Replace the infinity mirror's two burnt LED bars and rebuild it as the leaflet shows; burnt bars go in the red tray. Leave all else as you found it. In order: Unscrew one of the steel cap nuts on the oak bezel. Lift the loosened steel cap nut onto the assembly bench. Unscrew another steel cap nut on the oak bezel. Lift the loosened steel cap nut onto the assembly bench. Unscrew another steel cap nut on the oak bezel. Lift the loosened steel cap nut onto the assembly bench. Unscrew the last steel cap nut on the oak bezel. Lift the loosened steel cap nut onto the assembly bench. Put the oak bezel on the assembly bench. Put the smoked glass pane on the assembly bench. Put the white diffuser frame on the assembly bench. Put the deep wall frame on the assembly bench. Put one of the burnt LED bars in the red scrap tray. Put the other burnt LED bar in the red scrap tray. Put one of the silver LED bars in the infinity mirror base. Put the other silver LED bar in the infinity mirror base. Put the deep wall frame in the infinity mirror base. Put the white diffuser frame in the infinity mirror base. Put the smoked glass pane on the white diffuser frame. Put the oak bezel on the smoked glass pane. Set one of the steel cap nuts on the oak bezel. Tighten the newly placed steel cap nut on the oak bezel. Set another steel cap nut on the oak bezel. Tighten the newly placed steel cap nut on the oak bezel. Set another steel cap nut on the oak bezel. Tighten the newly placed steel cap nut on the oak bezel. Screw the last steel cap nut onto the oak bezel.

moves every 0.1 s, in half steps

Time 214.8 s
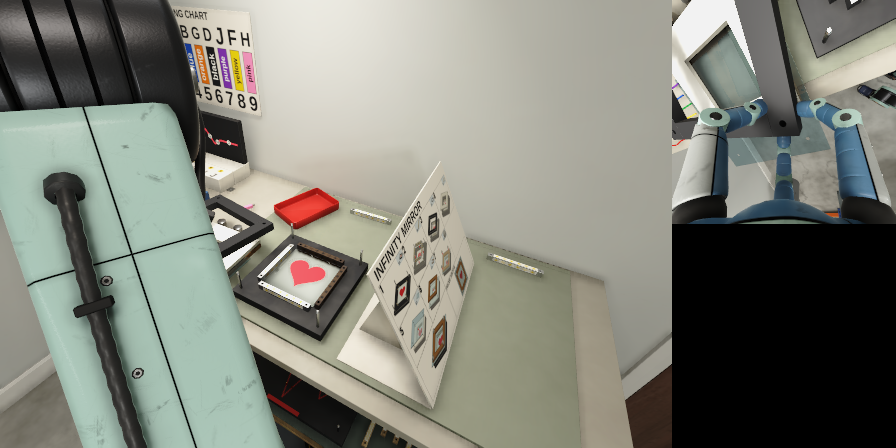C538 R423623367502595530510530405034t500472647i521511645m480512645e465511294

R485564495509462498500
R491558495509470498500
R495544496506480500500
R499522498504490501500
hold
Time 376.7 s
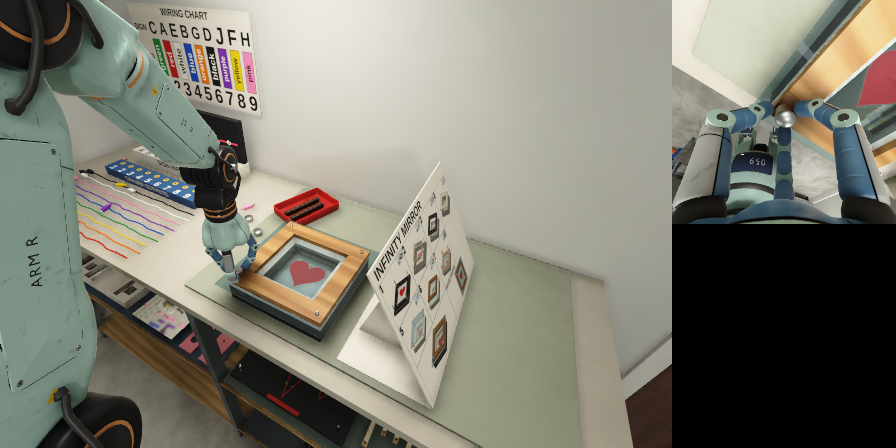C538 R447626373501600500597499477029t500477647i520511647m481511646e438502313

R500500500499390502500i500501500
R500500500499390502500
R500500500500386500500
R500500500500388500500
R500500500498390499500
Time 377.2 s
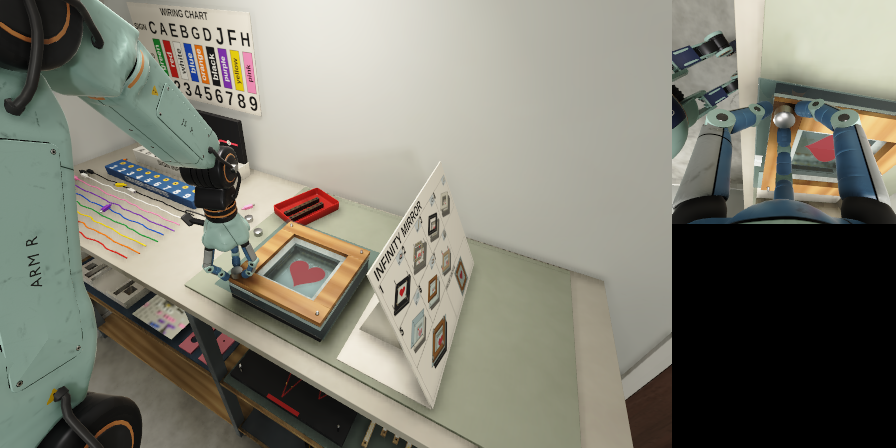C538 R447626372500600500569500572030t500477647i520512646m480512646e438501313

R500500500498388499500
R500500500499386502500
R500500500499388502500
R500500500498390499500
R500500500498388499500
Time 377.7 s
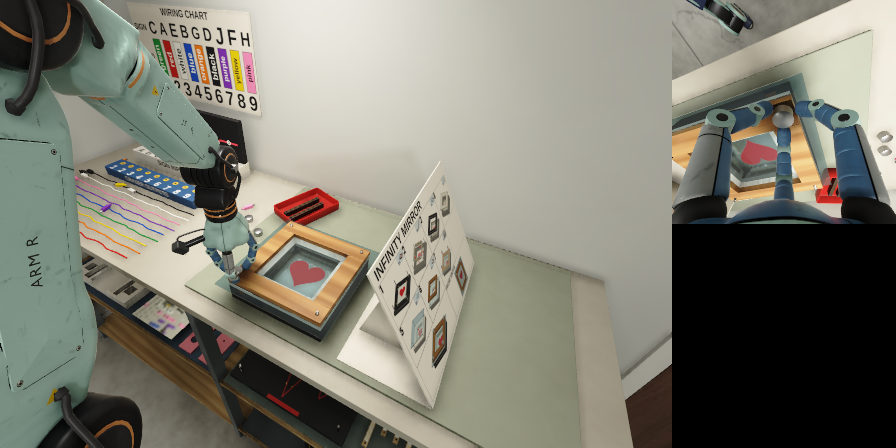C538 R447626372500600500471500596030t500477647i520512647m480512646e438502313

R500500500499388502500
R500500500499388502500
R500500500500388500500
R500500500500388500500
R500500500498388499500
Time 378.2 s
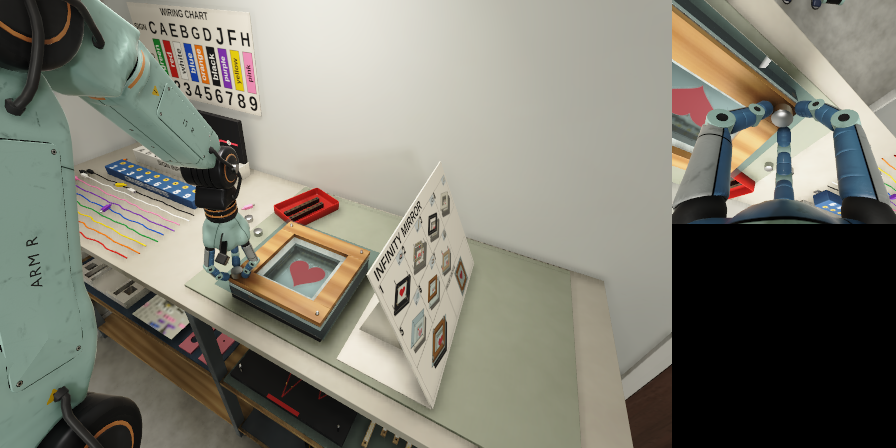C538 R447626372500600500402500522030t500477647i520512647m480512646e438501313

R500500500498388499500
R500500500500388500500
R500500500500388500500
R500500500500388500500
R500500500499388502500
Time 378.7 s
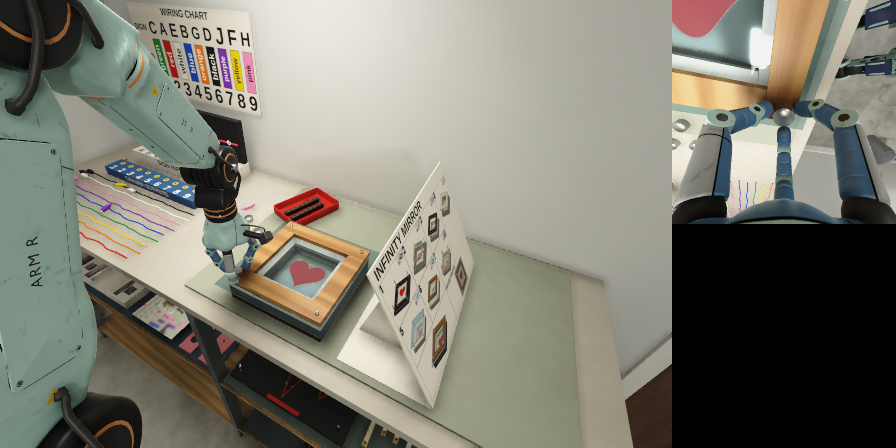C538 R447626373500600500433500425030t500477647i520512647m480512646e438502313

R500500500498396501500
R500500500500436500500
R500500500500476500500
hold
hold
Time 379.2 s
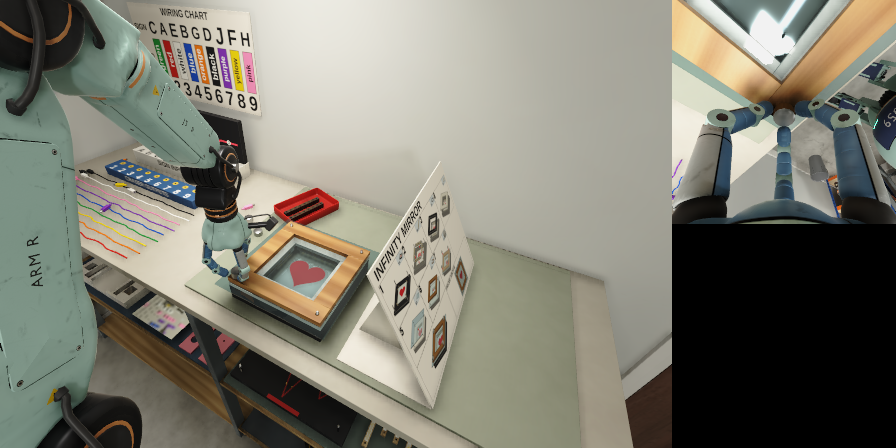C538 R447626373500600500467500405030t500477647i520512647m480512646e438502314

R500500500500502500500t500506500i496498500m504498500
R500500500500504500500
R500500500500504500500t500506500i496498500m504498500
R500500500500512500500t500501499i500500499m504497500
R499502498500550500500m504497500
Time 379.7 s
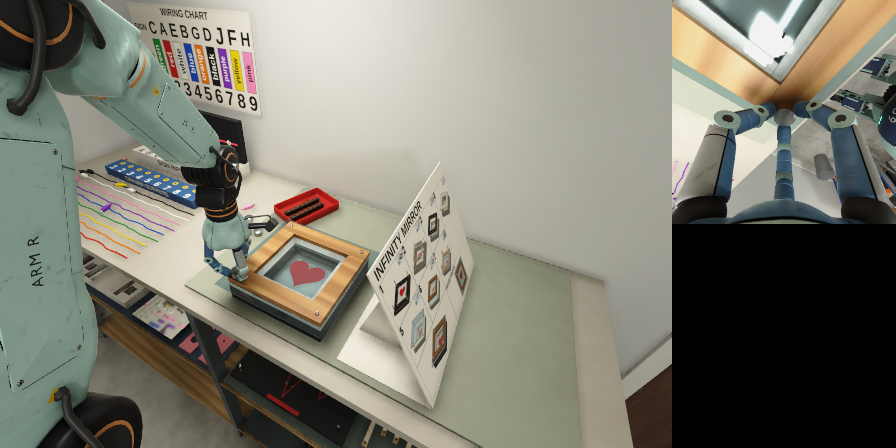C538 R447626373500600500458500409023t500480647i519511647m484509647e438502314

R499502498501590498500t500505498i496497499m503498499
R500500500501608498500t500512496i488493496m509495495
R500500500502610501500t500518492i482490491m515491490
R501500498502612501500t500519491i481489489m517489489
R501500498500614500500
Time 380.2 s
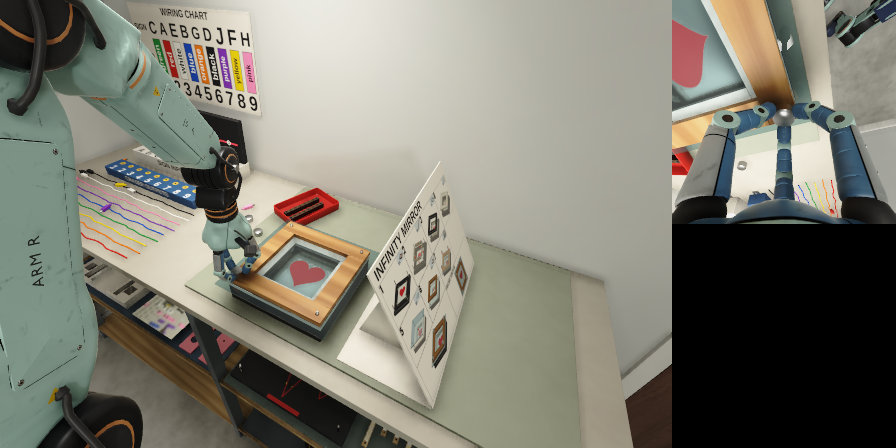C538 R447627373500600500401500488020t500481647i516510646m486508646e438502313

R499500498500612500500
R499498498501612498500
R499498498500612500500
R499500498500612500500
R497500497500612500500i484488490
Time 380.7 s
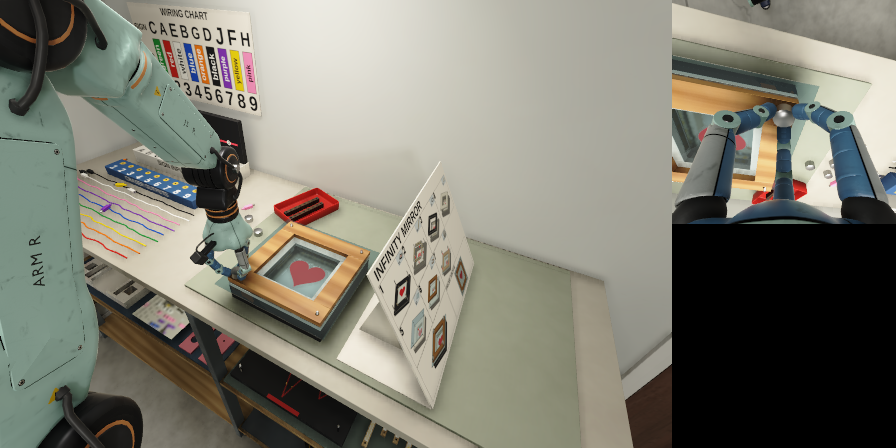C538 R447627373500600500440500580020t500482647i515510646m485508646e438502314

R497498497500612500500
R496498499500612500500
R496500499500612500500
R496500499502612499500
R496498499502612499500i484486490m518489489
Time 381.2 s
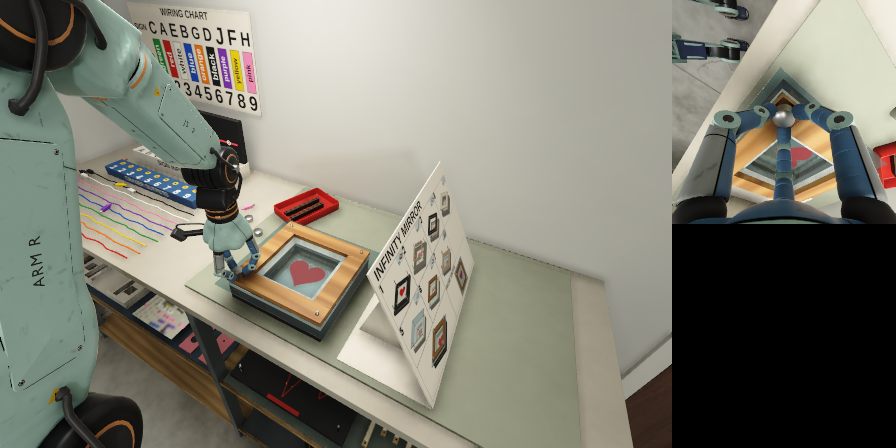C538 R447627372501600500540499592020t500482647i515510646m485509646e438502314

R496498499500610500500
R496500501500612500500
R496500501502612501500
R496498501502612501500
R498498501500612500500
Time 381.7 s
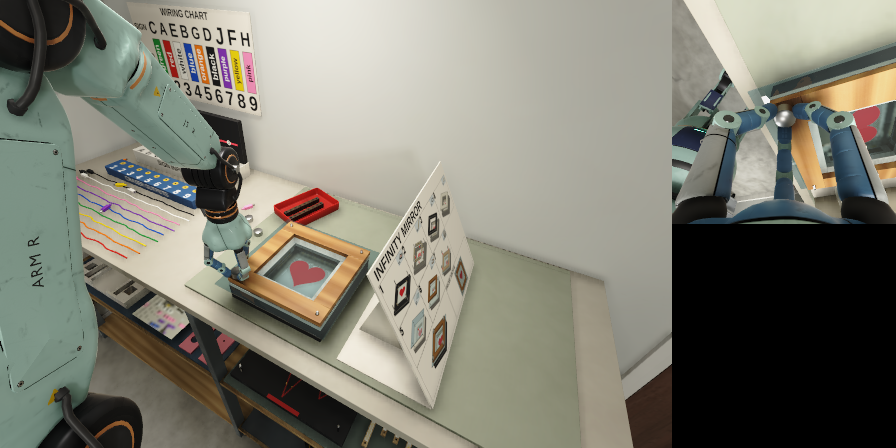C538 R447627372500600500599500511020t500483647i516510646m485509646e438502314

R498500501501614498500i483485489m517487489
R498500501501612498500
R498498501502612499500
R498498501502612501500
R498500501502612501500
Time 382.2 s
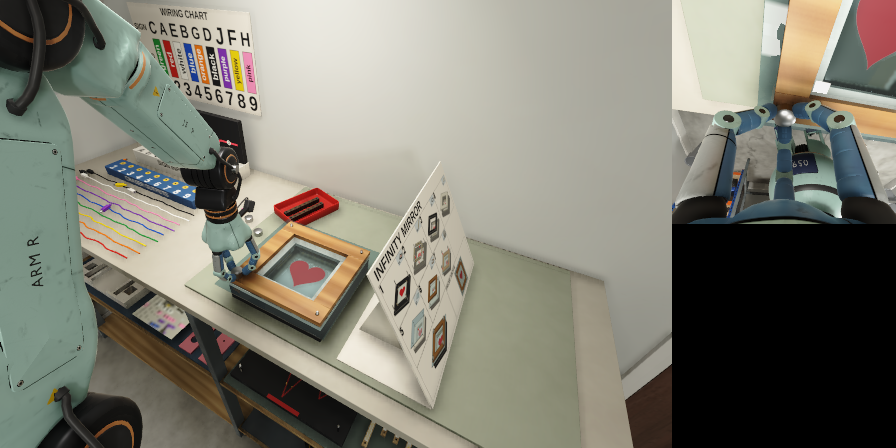C538 R447627372500600500558500419020t500482647i517510646m486509646e438502314

R499500502500612500500
R499498502501604498500
R500498500501566498500
R500498500500524500500
hold
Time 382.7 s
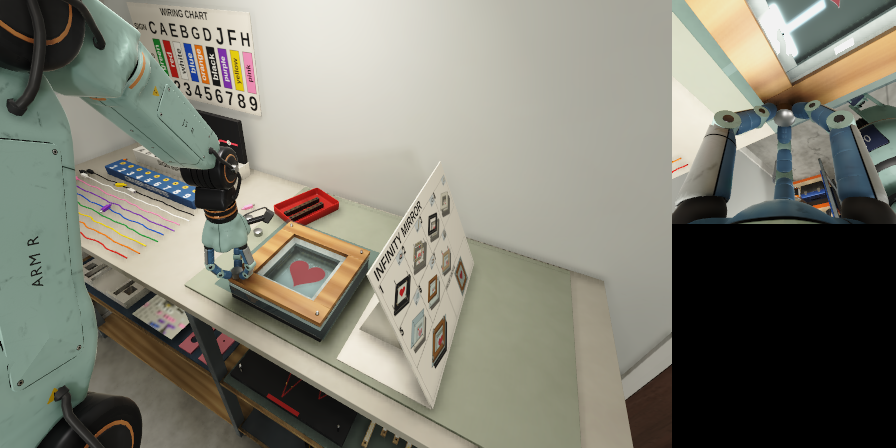C538 R447627372500600500501500400020t500482647i517509646m486509646e438502314

hold
hold
Rt500516493i482485488
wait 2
R499498502500498500500t500509497i491492495m508494496
R499498502500488500500t500501500i500501500m500501500
R499498502500448500500t500498500i502501500m498501500
R500498500500410500500t500496499i503501500m497502500
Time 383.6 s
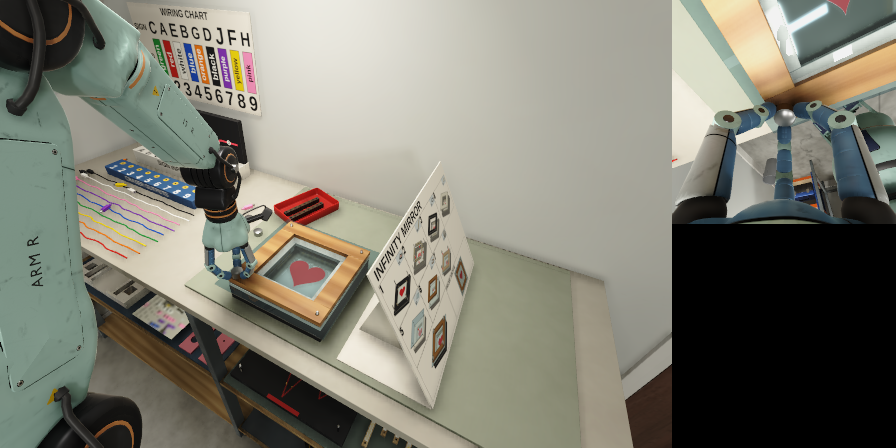C538 R447626373500600500518500402024t500481648i518511647m484510647e438502314

R500500500499392502500t500496499i503501499m497502499
R500500500498388501500i502501500
R500500500498388499500t500498500i501500500
R500500500500388500500i500499500
R500500500499388502500t500500499m499500501
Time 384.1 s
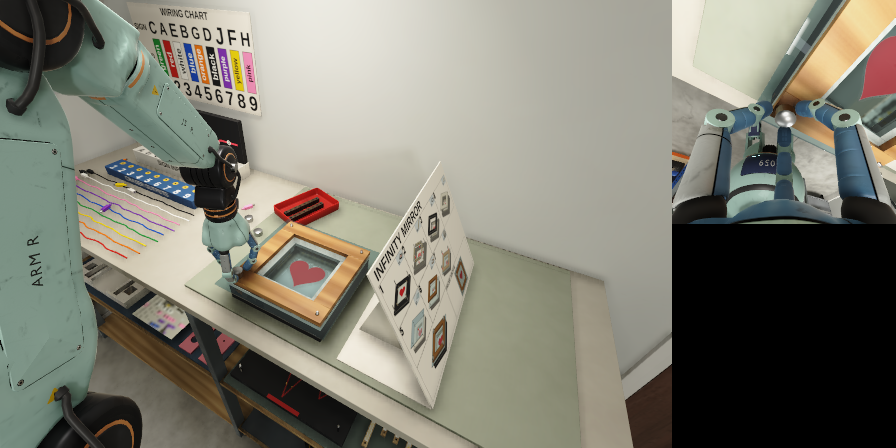C538 R447626373501600500594500466030t500476647i521512646m481512646e438502313

R501500498499388502500t500501500i499500500
R500500500499388502500
R500500500500388500500
R500500500498388499500
R500500500498390499500
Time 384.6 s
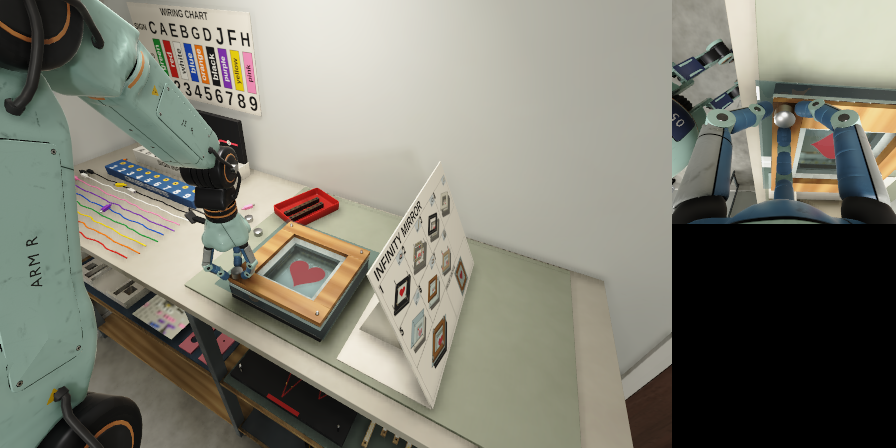C538 R447626372500600500576500565030t500477647i520512646m480512647e438502313

R500500500499388502500
R500500500499388502500
R500500500500390500500
R500500500498386499500
R500500500498388499500
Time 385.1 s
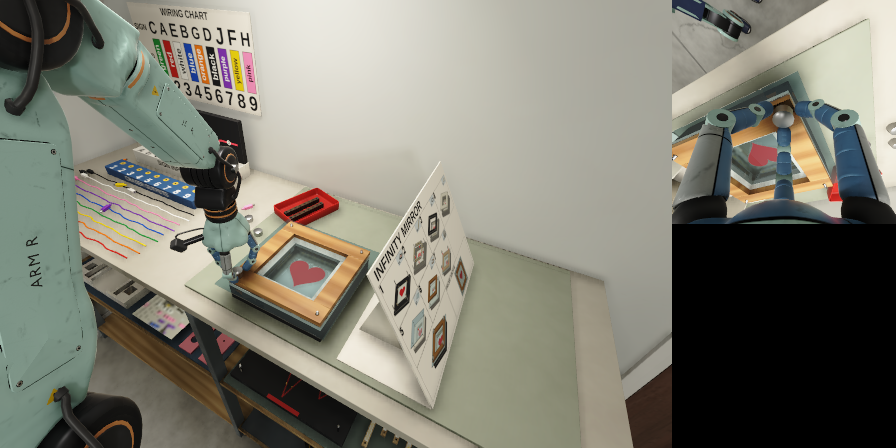C538 R447626372500600500480500598030t500477647i520512646m480512647e438502313

R500500500500390500500
R500500500499390502500
R500500500498388501500
R500500500498388499500
R500500500500388500500
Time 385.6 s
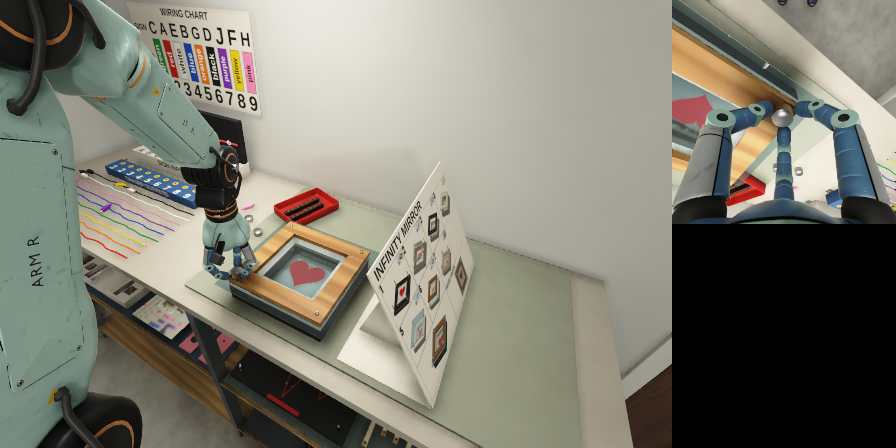C538 R447626373500600500405500531030t500477647i520512646m480512647e438502314

R500500500500388500500
R500500500500388500500
R500500500500390500500
R500500500498388501500
R500500500498388501500
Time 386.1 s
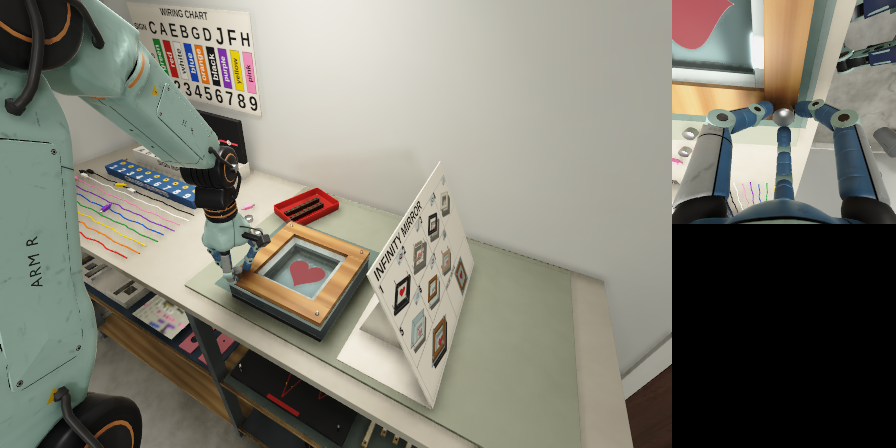C538 R447626372500600500425500433030t500477647i520512646m480512647e438502314

R500500500500394500500
R500500500500434500500
R500500500500478500500
hold
hold
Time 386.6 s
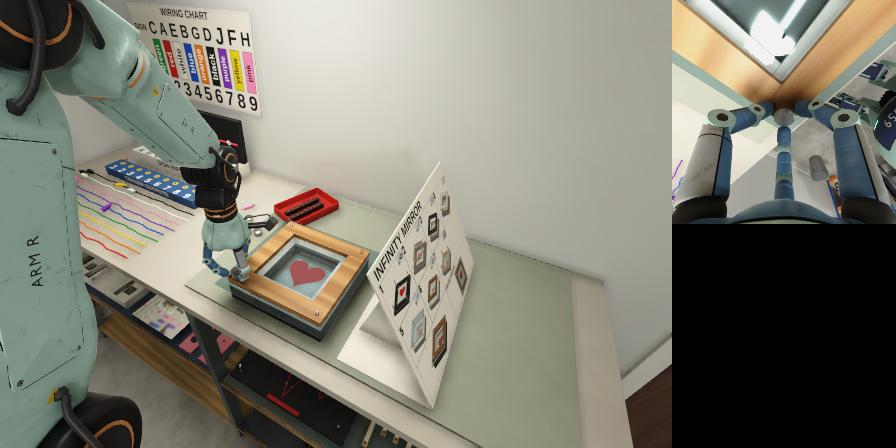C538 R447626373500600500467500406030t500477647i520512646m480512647e438502314

hold
hold
hold
R498502499
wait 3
Rt500506500i496498500m505497500
R500500500500502500500
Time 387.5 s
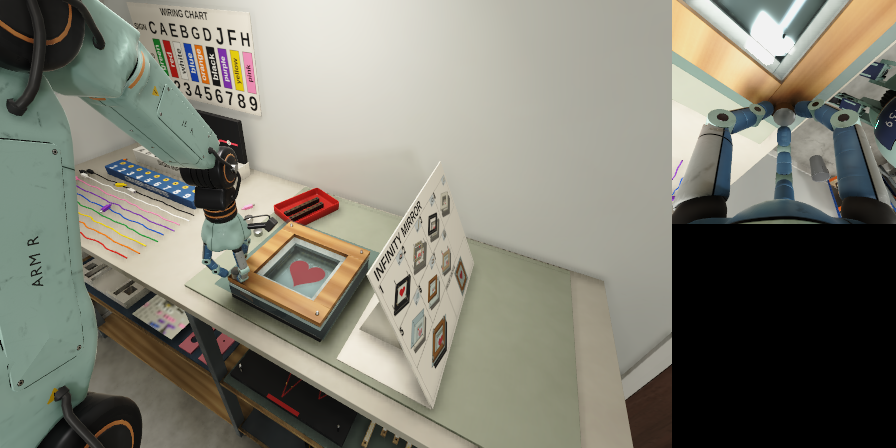C538 R447627372500600500467500406028t500478647i519511647m481511647e438502314

Rt500506500i496497500m505497500
R500500500500502500500t500500499i501500500m505497500
R501500498500504500500m503498500
R501500498500512500500t500507497i494496497m505497497
R500500500500548500500i493496497
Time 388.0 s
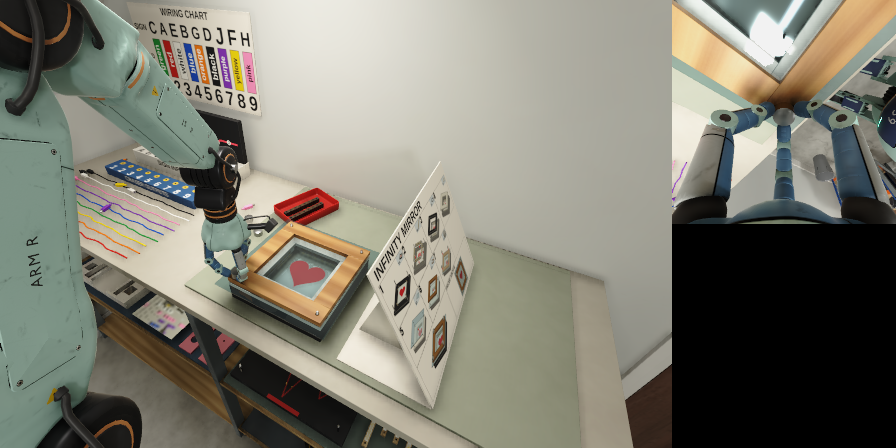C538 R447627372500600500462500408023t500480647i518510647m485508647e438502314

R502500501500588500500i495497498m504498497
R501500498500606500500i494497498m504497498
R501500498501608498500i494496498m505496497
R499500498501610498500t500508497m506495496
R499500498502608501500i494495497m507495496
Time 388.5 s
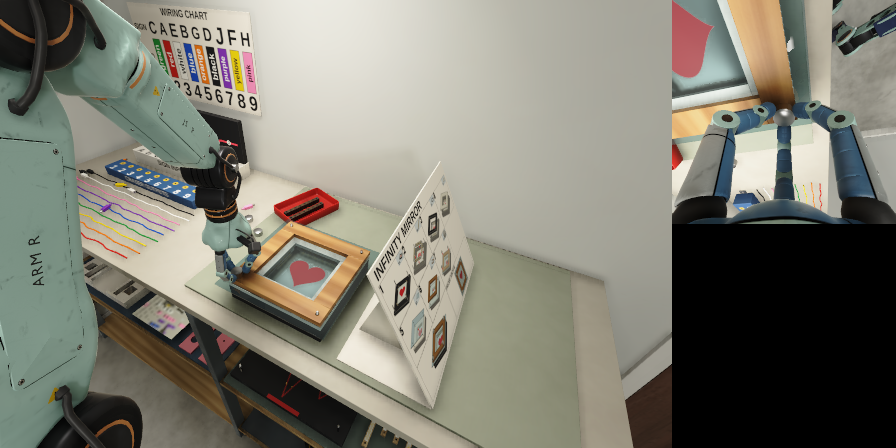C538 R447627373501600500403501476021t500481647i517510647m485509647e438502314

R499500498502608501500
R499500498500610500500i494496497
R499500498500610500500
R499500498500610500500
R497500497500608500500
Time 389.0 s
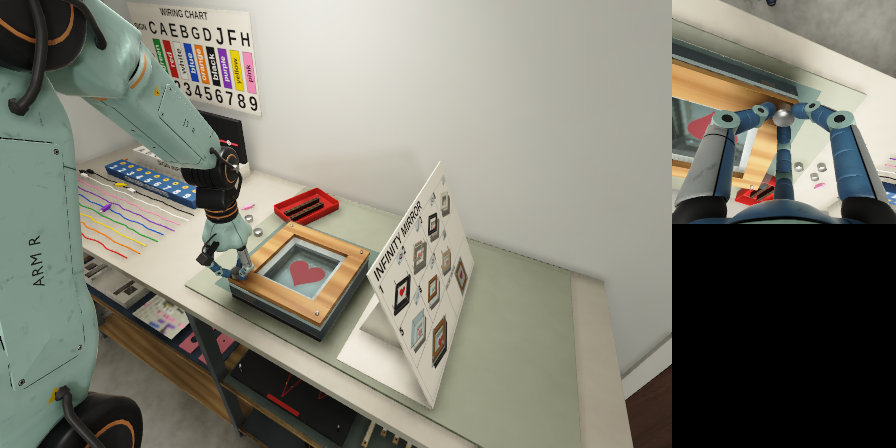C538 R447627373500600500430500571021t500481647i516510646m485509647e438502314

R496500499500608500500
R496500499500610500500
R496500499502610501500
R496500499502610501500
R496500499500610500500t500508497i496495498m508493496
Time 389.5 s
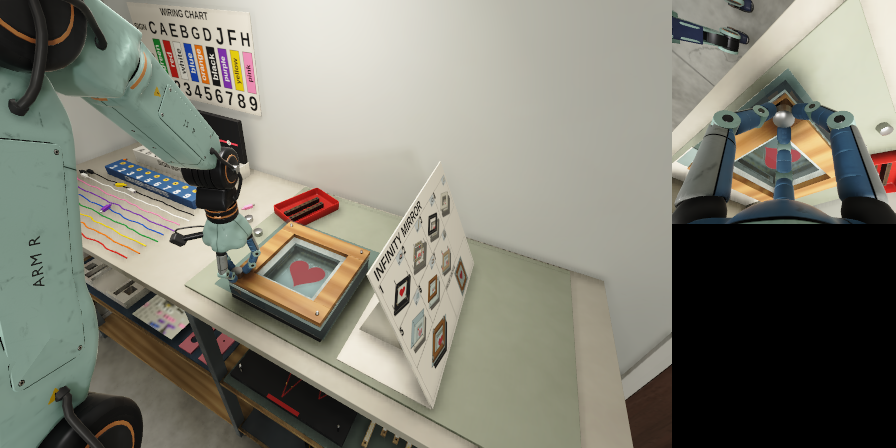C538 R447627372500600500524500597021t500482647i516510646m484510647e438502314

R498500499500610500500
R498500501501610498500
R496500501501610498500
R496500501502610501500
R498500501502610501500
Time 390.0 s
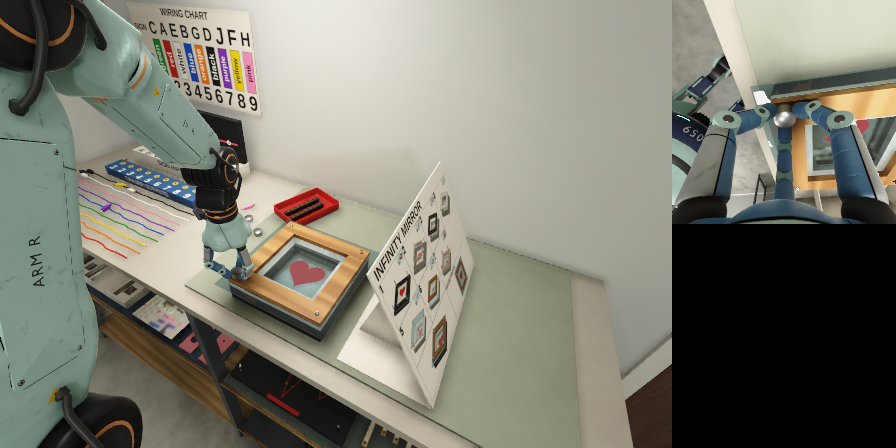C538 R447627372500600500596500528021t500482647i517510646m484511647e438502314

R498500501501608498500
R498500501501610498500i494497498m507491496
R498500501502604501500
R499500502502564501500
R499500502500522500500t500505498i492500498m506494497
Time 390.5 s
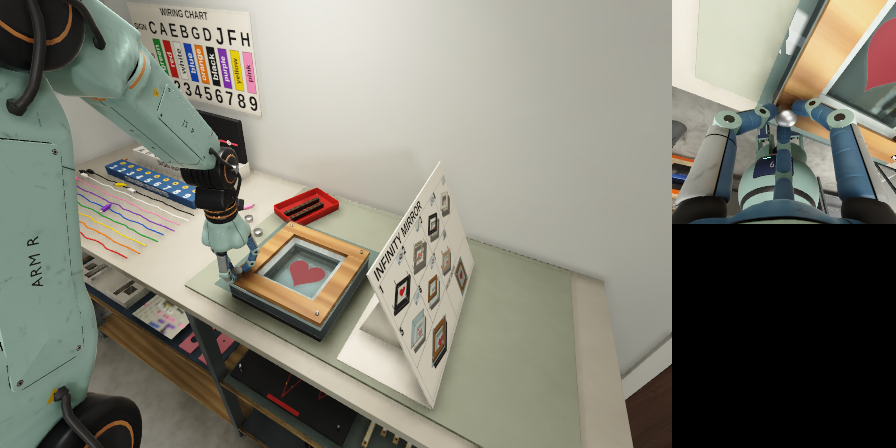C538 R447627372500600500583500444021t500483647i519508647m484508647e438502314

Rt500504498m506495497
Ri491500497
Rt500506497i488498495m511492494
R500500500500504500500t500511495i481495491m516489490
R500500500500512500500t500516492i476492487m522486486
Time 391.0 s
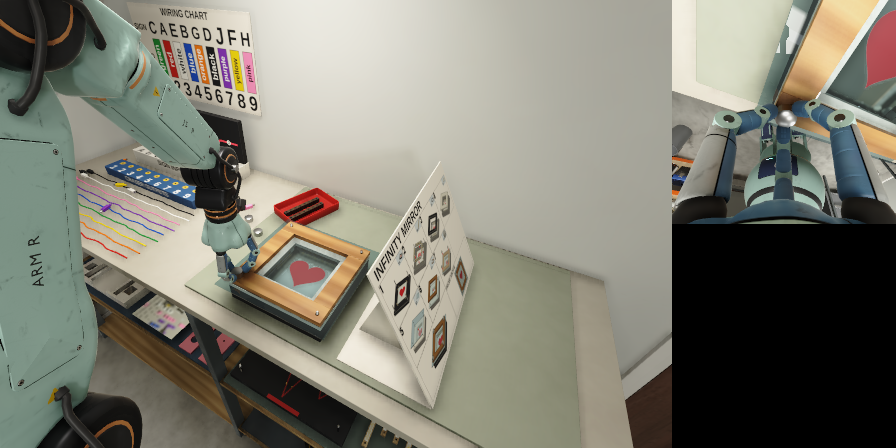C538 R447627373500600500580500440020t500484646i518509647m484508647e438502314

R500500500500530500500
R500500500500550500500
R501500498501562498500
R501500498501562498500i476493488
R501500498500540500500
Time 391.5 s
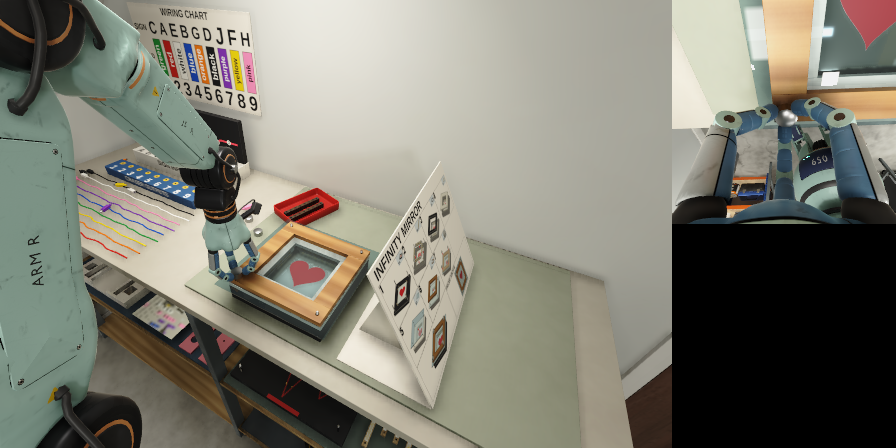C538 R446627373500600500545500411019t500484646i519507646m486510646e438502314

R502500499500516500500i474496487
hold
Rt500515493i473497487
Rt500511495i481494491m515488491
R502498499500498500500t500504499i493499498m505496498
Rt500499500i501500500m499501500
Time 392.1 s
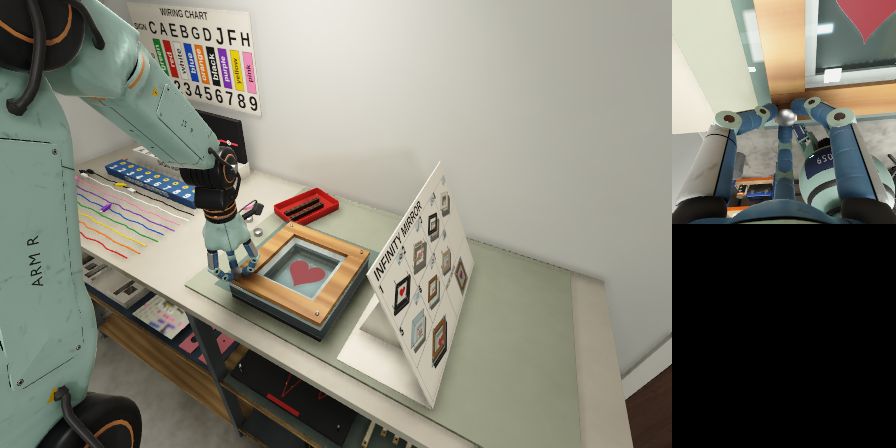C538 R447627373500600500542500409021t500483647i520506647m486510647e438502314

Rt500497500i502502500m497502500
Rt500496499i504503499m496502499
R500500500t500493499i504506499m493503499
Ri501504500m494502500
hold
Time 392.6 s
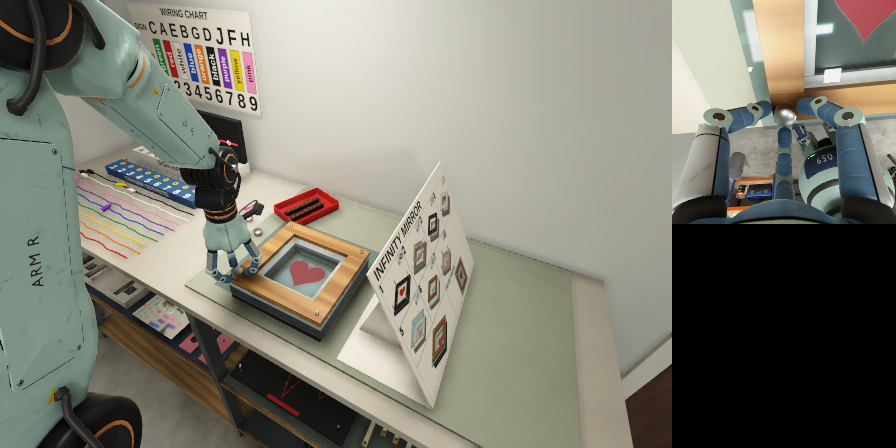C538 R447627372500600500542500409035t500475646i524512646m479513646e438502314

R500492500t500500501i498501500m499500500
R500474500t500501500m500499500
R500458508500488500500
R497446524500458500500i499500500
R492448548500430500500
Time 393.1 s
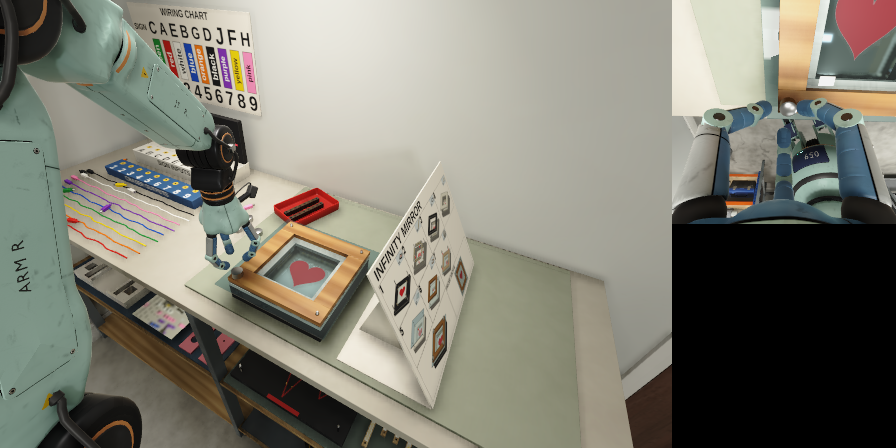C538 R446617376500600501561500421034t500475646i522512646m478512646e437500310

R489468574498412501500
R485492594498402501500
R485506600500400500500
R485514600500398500500
R484518597499398502500
